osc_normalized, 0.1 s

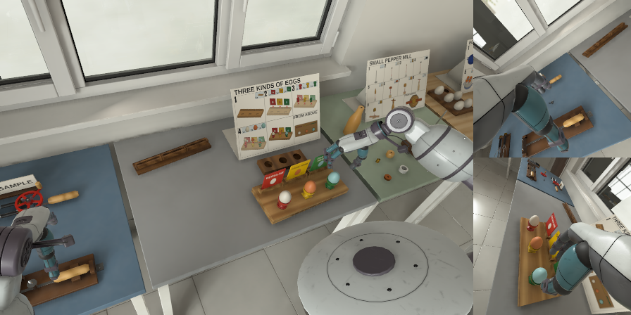R 602 -435 169, 1 0 -100, 45 89 0, 65, tips 21 15 153, 30 100 155, 6 100 154. L 579 508 261, 0 0 -100, -100 0 0, 119, tips 21 14 152, 30 -130 154, 6 -130 154. Base. Camera 110 311 1022, 57 -34 -75, -41 -91 10

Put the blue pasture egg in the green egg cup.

[-0.003, -0.005, 0.015, 0.000, 0.000, 0.000, -0.08, 0.000, 0.000, 0.000, 0.000, 0.000, 0.000, 0.000, 0.000, 0.000, 0.000, 0.000, 0.000, 0.000, 0.000, 0.000, -1.00, 0.000, 0.000, 0.000, 0.000, 0.000, 0.000, 0.000, 0.000, 0.000, 0.000, 0.000, 0.000]
